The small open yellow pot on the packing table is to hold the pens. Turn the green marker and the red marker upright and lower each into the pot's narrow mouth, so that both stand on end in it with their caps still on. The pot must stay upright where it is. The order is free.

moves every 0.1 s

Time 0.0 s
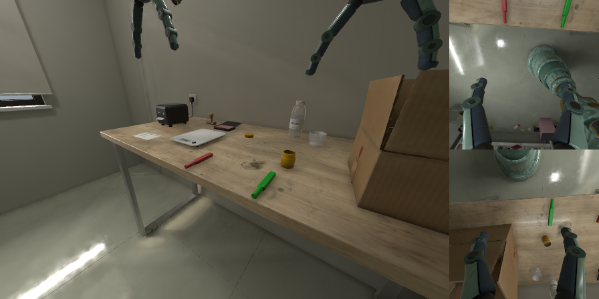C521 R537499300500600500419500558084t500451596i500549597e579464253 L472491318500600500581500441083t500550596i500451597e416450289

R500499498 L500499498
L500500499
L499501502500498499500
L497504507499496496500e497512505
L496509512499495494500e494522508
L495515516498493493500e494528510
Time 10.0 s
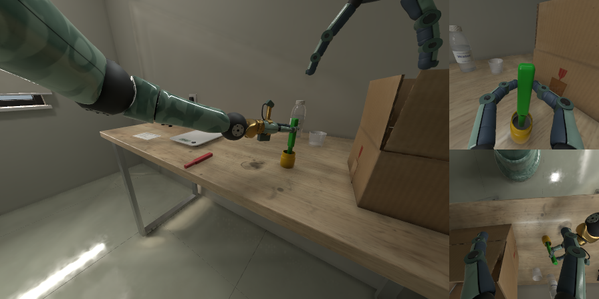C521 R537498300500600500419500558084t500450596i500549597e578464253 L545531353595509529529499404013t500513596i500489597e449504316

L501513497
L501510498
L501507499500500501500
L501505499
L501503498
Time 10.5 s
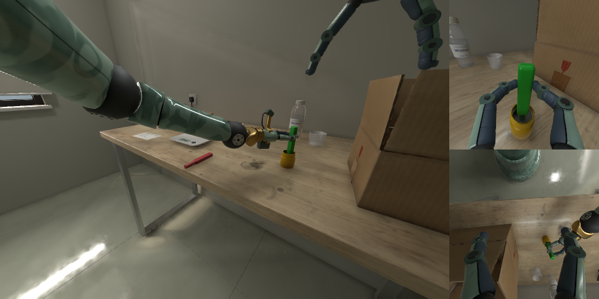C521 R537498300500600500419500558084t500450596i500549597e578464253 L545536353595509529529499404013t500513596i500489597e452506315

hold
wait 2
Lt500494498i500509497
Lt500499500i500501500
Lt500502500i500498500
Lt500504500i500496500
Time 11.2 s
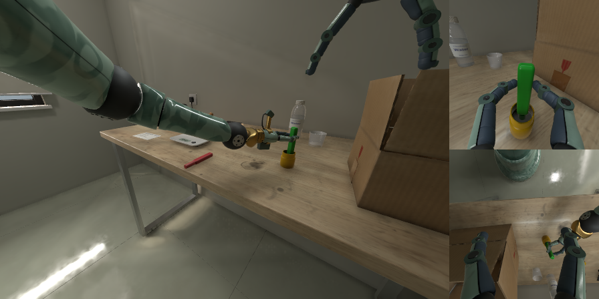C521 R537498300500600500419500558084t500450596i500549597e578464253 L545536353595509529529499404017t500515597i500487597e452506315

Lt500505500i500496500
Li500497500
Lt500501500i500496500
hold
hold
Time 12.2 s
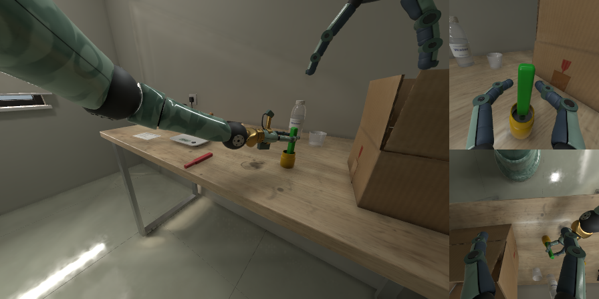C521 R537498300500600500419500558084t500450596i500549597e578464253 L545536353595510529529499404026t500519597i500482597e452506315

L484496495498499503500t500520500i500480500
L476494496494496508500t500523500i500477500
L473492496490495513500i500482499
L470491496489495516500
L468491499488494518500
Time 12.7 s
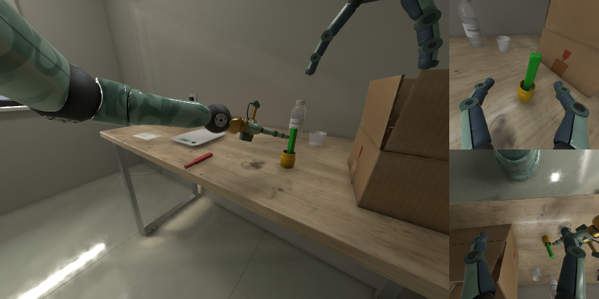C521 R537498300500600500419500558084t500450596i500549597e578464253 L531533352589533532537492407072t500542597i500459597e439506311

L466492502488493519500
L466493504487493518500
L466494506487493518500
L466495507487494518500
L466496508487494518500
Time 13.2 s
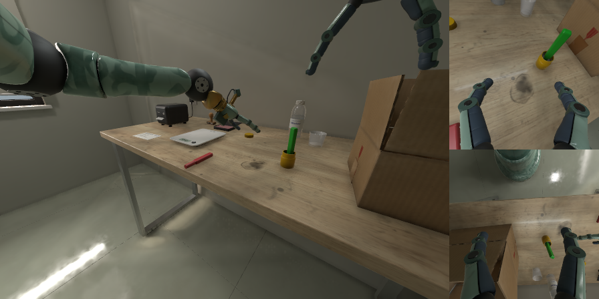C521 R537498300500600500419500558084t500450596i500549597e578464253 L512531356567568530552485416074t500543597i500458597e430497309

L467498509487494518500
L468500510487493519500
L470501510487493519500
L472503509487494518500
L473505509487494518500
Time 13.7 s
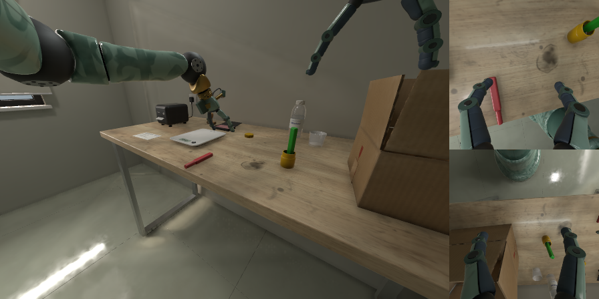C521 R537498300500600500419500558084t500450596i500549597e578464253 L495533361537592516567486427074t500543597i500458597e431493311

L476508510488494518500
L478510509488493518500
L481513508487493519500
L485515507487494519500
L490516504489495516500
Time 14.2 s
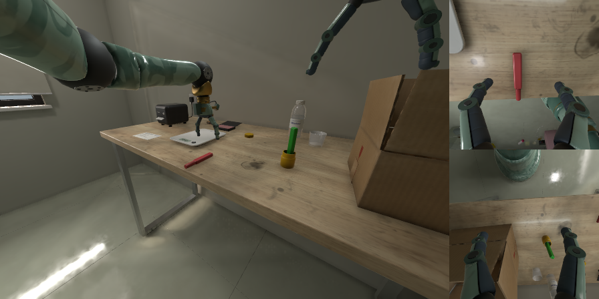C521 R537499300500600500419500558084t500450596i500549597e578464253 L484540366503600495578494438074t500543597i500458597e443495316

L493515502491495514500e530502509
L496514500493496511500e525501505
L498513500496497507500e520503503
L499509499498499503500
hold
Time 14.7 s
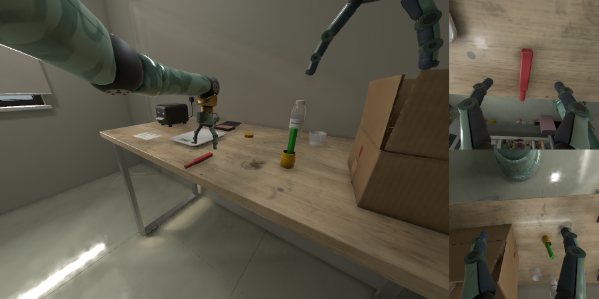C521 R537499300500600500419500558084t500450596i500549597e578464253 L482547367490598485582500442074t500543597i500458597e453496319

hold
hold
L502507498501501500500t500490500i500510500
L503516499501502500500t500488500i500512500
L502519499t500489500i500512500
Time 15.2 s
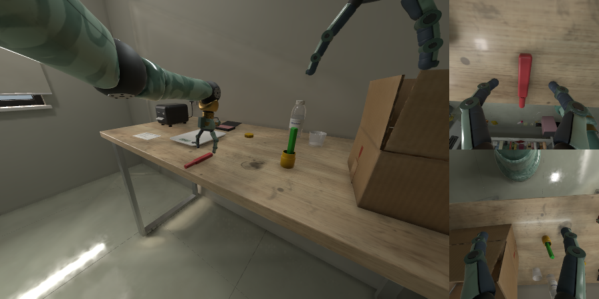C521 R537499300500600500419500558084t500450596i500549597e578464253 L483551367490599486580500441056t500533597i500467597e455498319

L501518499t500494500i500512500
L500513498t500496500i500512500
L500508498t500497500i500512500
L500503498t500495500i500512500
Lt500493500i500511500
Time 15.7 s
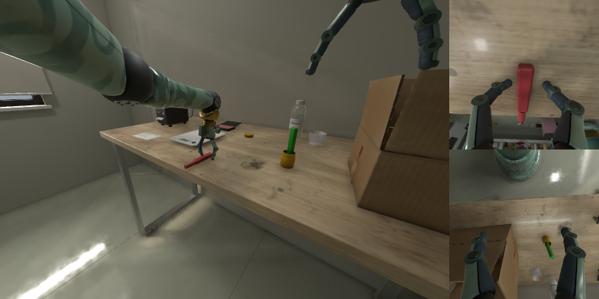C521 R537499300500600500419500558084t500450596i500549597e578464253 L483557367490599486580500441033t500526597i500483597e457501318

Lt500490500i500505500
Lt500488500i500505500
Lt500495499i500503499
Lt500493498i500513496
Lt500497499i500503499
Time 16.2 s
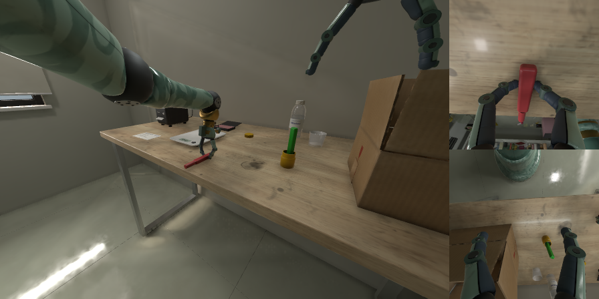C521 R537499300500600500419500558084t500451596i500549597e578464253 L483557367490599486580500441015t500516596i500490596e457501318

Lt500490497i500510496
Lt500484494i500517491
Lt500482492i500522487
Lt500484493
Lt500484493i500523487
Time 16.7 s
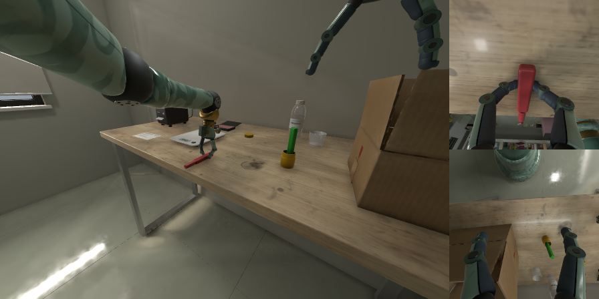C521 R537499300500600500419500558084t500450596i500549597e578464253 L483557367490599486580500441013t500513596i500490596e457501318

L500497497
L500489497
L501479497501501498500
L503468496506502492500
L504462494511504485500
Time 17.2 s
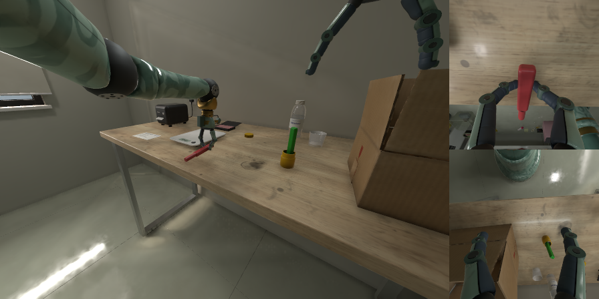C521 R537499300500600500419500558084t500450596i500549597e578464253 L484547366498600493579497439012t500513596i500490596e451498318

L506461492513505481500
L509464491513505480500
L512468489513505480500e470488489
L514472488514505480500e472487488
L515475487514505480500
